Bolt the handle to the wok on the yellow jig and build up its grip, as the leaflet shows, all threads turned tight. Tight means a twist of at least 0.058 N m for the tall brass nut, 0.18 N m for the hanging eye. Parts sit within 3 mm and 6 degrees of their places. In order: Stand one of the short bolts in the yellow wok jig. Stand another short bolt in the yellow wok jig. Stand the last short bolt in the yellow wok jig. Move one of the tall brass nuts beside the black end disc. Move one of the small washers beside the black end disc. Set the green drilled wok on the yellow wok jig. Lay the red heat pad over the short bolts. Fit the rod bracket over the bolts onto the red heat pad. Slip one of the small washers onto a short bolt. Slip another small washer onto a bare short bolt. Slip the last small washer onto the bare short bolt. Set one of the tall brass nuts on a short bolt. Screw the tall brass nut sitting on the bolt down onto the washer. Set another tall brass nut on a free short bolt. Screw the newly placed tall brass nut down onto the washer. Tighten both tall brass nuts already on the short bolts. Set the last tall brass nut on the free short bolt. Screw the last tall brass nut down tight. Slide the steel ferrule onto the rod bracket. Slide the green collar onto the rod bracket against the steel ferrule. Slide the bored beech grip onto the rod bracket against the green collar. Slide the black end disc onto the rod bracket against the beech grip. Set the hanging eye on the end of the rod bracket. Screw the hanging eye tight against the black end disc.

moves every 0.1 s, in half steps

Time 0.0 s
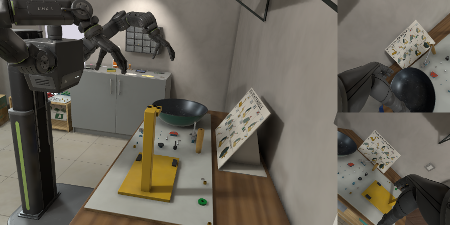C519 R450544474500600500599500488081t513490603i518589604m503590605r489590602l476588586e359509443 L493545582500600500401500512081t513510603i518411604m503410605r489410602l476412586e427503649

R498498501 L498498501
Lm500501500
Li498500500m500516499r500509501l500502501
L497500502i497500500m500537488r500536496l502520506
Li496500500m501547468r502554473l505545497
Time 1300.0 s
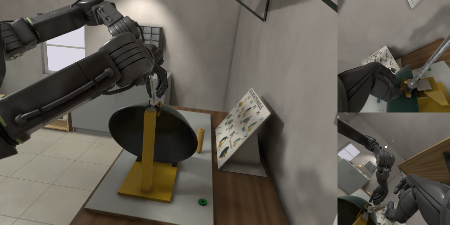C519 R486532406511570570510429570012t515522591i514557591m506536562r492534556l482533550e422546325 L491555442500600500405500470012t513473605i518448605m504448606r489448602l477446592e428495499

Rt520511502i499515507m499499513r500499503l500500501
Rt536527496i500542503m498524538r498508529l500499511
Rt538541484i503552494m498568537r494543545l493517534
Rt521549474i506546483m499586513r493580527l486553532
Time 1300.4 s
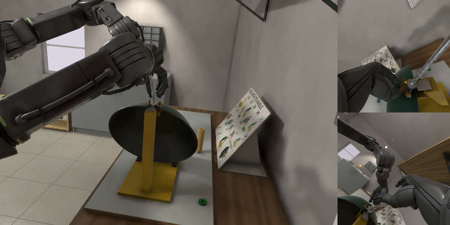C519 R486532406511570570510429570020t549544589i514595597m503558601r490541585l483532564e422546325 L491555442500600500405500470012t513473605i518448605m504448606r489448602l477446592e428495499

Rt498543473i507525485m500567490r494580498l482566512
Rt491527481i506509492r499550481l488551492
Rt493510492i504501500m500507494l496521489
Rt499497505i503494506m500481510r501496503l500504497
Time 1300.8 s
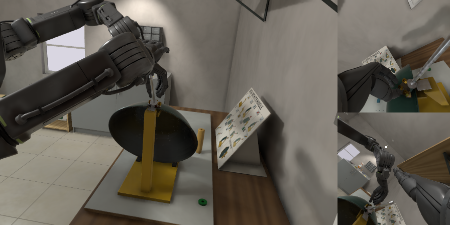C519 R486532406511570570510429570023t551586562i522619583m503624591r485621584l465597577e422546325 L491555442500600500405500470012t513473605i518448605m504448606r489448602l477446592e428495499

Rt493490512i502484514m501433510r503454518l503481510
Rt485485515i502480515m501413477r506418498l511446504
Rt478485511i502484510m501434454r506423463l515436478
Ri501490505r506456451l511455463
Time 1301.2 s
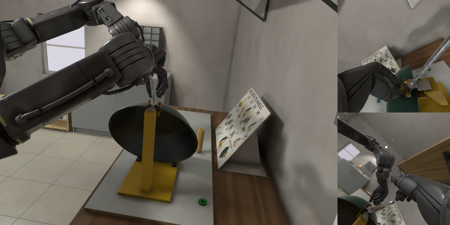C519 R486532406511570570510429570000t537572578i524600598m504536578r490541585l475546582e422546325 L491555442500600500405500470012t513473605i518448605m504448606r489448602l477446592e428495499

Ri500492504r502489467l506485467
Rm500500494l503499484
Rt500498501m500500495r500500495l501501494
R491500494500502500500i500499500m500501496r500501496l501500496
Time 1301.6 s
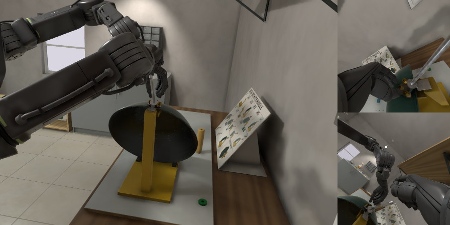C519 R486532406511570570510429570000t528567579i524593602m505533557r492531553l481531548e422546325 L491555442500600500405500470012t513473605i518448605m504448606r489448602l477446592e428495499

R478500486500508500500t500499500
R459510474498518501500l500500499
R435528471495530503500t499500500
R420546477493540504500e427508397
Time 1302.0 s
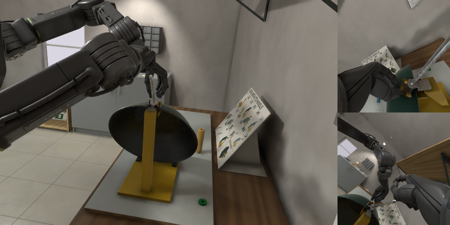C519 R481534402517572568517430569000t528566579i524592602m505534554r492532549l482531546e416548316 L492555442500600500405500470012t513473605i518448605m504448606r489448602l477446592e428495499

R417556490493546504500e430484402
R428556512495546503500e448468426
R444552535497544502500e477486469
R460548555497542502500
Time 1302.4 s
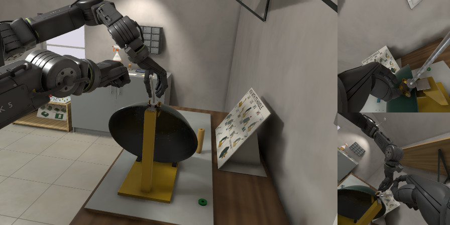C519 R470544402533575558537434565000t527566580i524592602m505534554r492532549l482531546e407545303 L491554442500600500405500470012t513473605i518448605m504448606r489448602l477446592e428496498

R473546568498544501500
R484542573498548501500
R488540573498552501500
R498532569497554502500
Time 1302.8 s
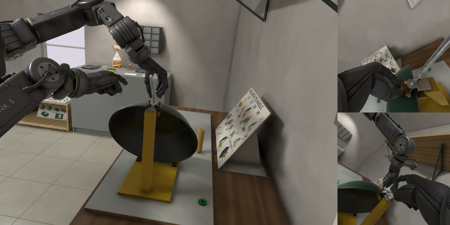C519 R467551413543576548552435556000t527566580i524592602m505534554r492532549l482531546e410560315 L492555442500600500405500470012t513473605i518448605m504448606r489448602l477446592e428496498

R518520563495552503500
R540508553495550503500
R563504544493544504500
R570508533495534503500
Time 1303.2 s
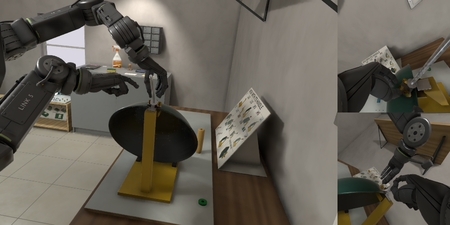C519 R472555423554578530569438538000t527566580i524592602m505534554r492532549l482531546e416568335 L491555442500600500405500470012t513473605i518448605m504448606r489448602l477446592e428496498

R560518522495522503500
R539524512
R521518506
hold
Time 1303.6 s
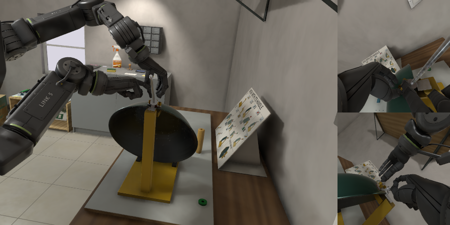C519 R480558427555580524573440533000t527566580i524592602m505534554r492532549l482531546e418568342 L492555442500600500405500470012t513473605i518448605m504448606r489448602l477446592e428496498

hold
hold
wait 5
R501506497
R502516496
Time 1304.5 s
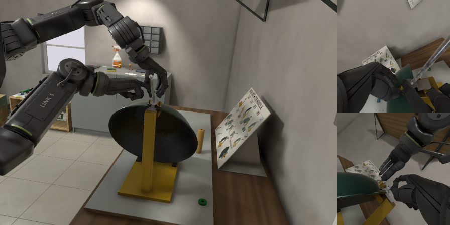C519 R481559427555580523573440533000t527566580i524592602m505534554r492532549l482531546e418568343 L491555442500600500405500470012t513473605i518448605m504448606r489448602l477446592e428496498

R504520495e496504493
R502520496e496504493
R501514497
R499510498
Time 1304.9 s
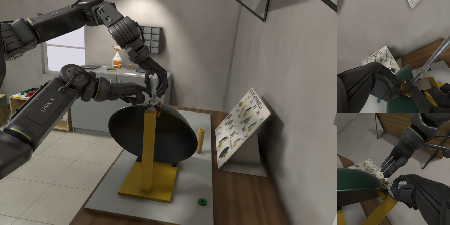C519 R482562426555580523573440533000t527566580i524592602m505534554r492532549l482531546e417569342 L491555442500600500405500470012t513473605i518448605m504448606r489448602l477446592e428496498

hold
hold
hold
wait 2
R496502498
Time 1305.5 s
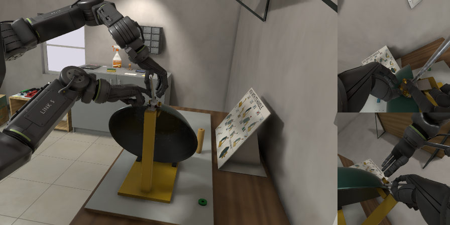C519 R482563426555580523573440533000t527566580i525593602m505534554r492532549l481531546e417569342 L491555442500600500405500470012t513473605i518448605m504448606r489448602l477446592e428496498

R496504498
hold
Ri499498501
hold
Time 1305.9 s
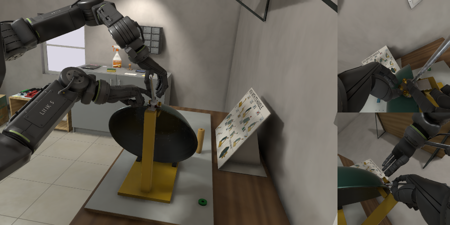C519 R482563426556580523573440533000t527566580i525594601m505534554r492532549l481531546e416569342 L491555442500600500405500470012t513473605i518448605m504448606r489448602l477446592e428496498

hold
hold
R497502499i499497502
R497504499i499496502
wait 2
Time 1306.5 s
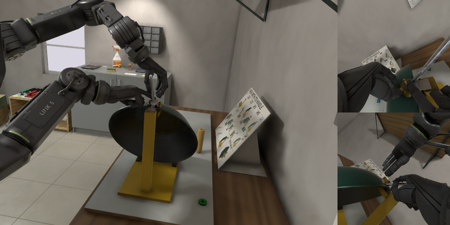C519 R482564427556580523573440533000t527566580i524594602m505534554r492532549l481531546e416570342 L491555442500600500405500470012t513473605i518448605m504448606r489448602l477446592e428496498

hold
R499502498i499494502
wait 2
R498504497
R498506497
hold
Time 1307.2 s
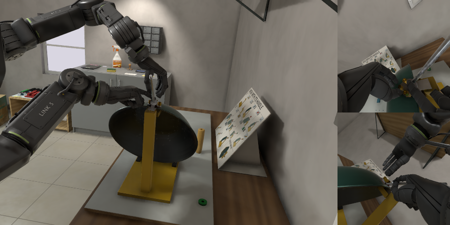C519 R482564427556580523573439532000t527566580i524595601m505534554r492532549l481531546e416570342 L491555442500600500405500470012t513473605i518448605m504448606r489448602l477446592e428496498

Ri499493502
Ri500492502
Ri499491503
hold
Ri499492503
Ri499491503
Ri499490503
hold
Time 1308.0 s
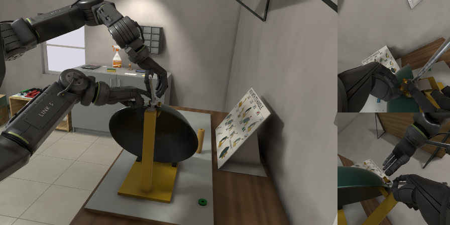C519 R482564427556579524573439532000t527566580i525595601m505534554r492532549l481531546e416570341 L491555442500600500405500470012t513473605i518448605m504448606r489448602l477446592e428496498

hold
Ri498490504
hold
R496504498i498489504
R496506498i498488504
R496508498i498487504
hold
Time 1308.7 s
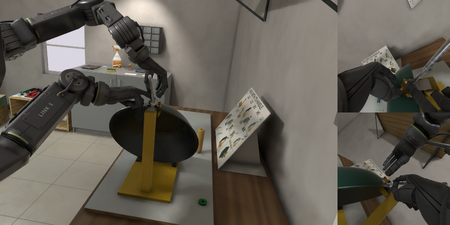C519 R482564427556579524572439532000t527566580i524595601m505534554r492532549l481531546e416570341 L491555442500600500405500470012t513473605i518448605m504448606r489448602l477446592e428496498

hold
Ri498486504
Ri498485504
Ri498484505
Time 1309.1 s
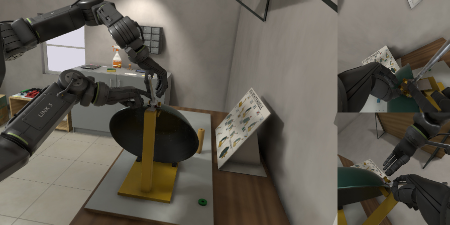C519 R482564427556579524572439532000t527566580i524595601m505534554r492532549l481531546e415571341 L491555442500600500405500470012t513473605i518448605m504448606r489448602l477446592e428496498

hold
Ri498483505
hold
R499506498
Ri498482505
R499508498
R496510498i498482505
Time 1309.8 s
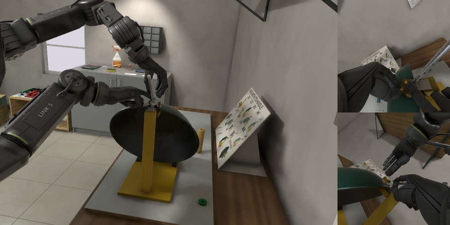C519 R482564427556579524572439532000t527566580i524595601m505534554r492532549l481531546e415571342 L491555442500600500405500470012t513473605i518448605m504448606r489448602l477446592e428496498

Ri498481504
hold
Ri498480505
Ri498479505
hold
Ri498478505
hold
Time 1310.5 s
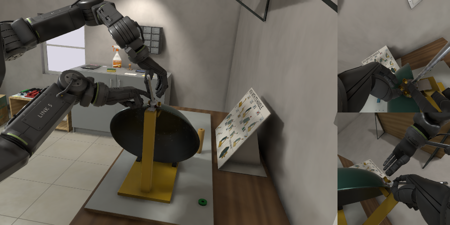C519 R481564427557579524572439532000t527566580i524595601m505534554r492532549l481531546e415571342 L491555442500600500405500470012t513473605i518448605m504448606r489448602l477446592e428496498

Ri498477505
hold
Ri497477505
Ri497476505
hold
Ri497475505
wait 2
